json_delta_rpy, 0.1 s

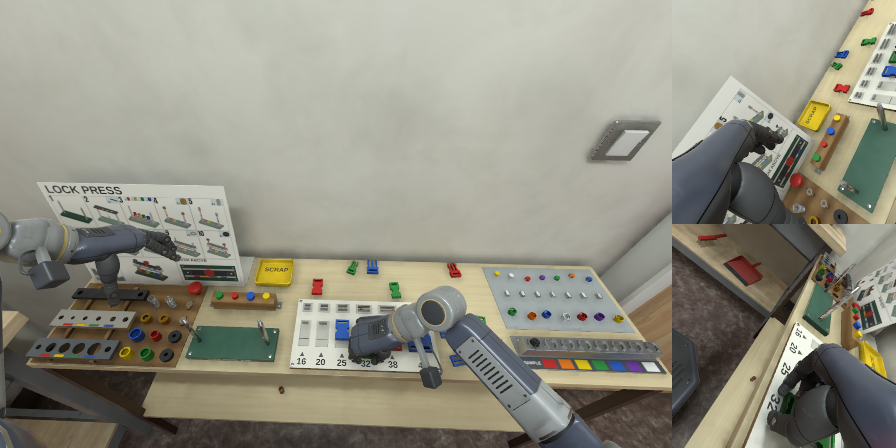R 361 -51 826, 0 0 -100, 0 100 0, 9, tips 15 29 124, 15 64 125, 7 44 74, -10 40 66, -21 39 60. L 408 367 1044, 0 0 -100, -87 50 0, 96, tips 15 12 123, 21 -106 124, 4 -106 125, -13 -107 122, -28 -104 102. Base. Camera 114 5 1482, 71 3 -70, 5 -100 0

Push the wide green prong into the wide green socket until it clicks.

{"right": {"position": {"x": 6.5, "y": 0.0, "z": -0.1}}}
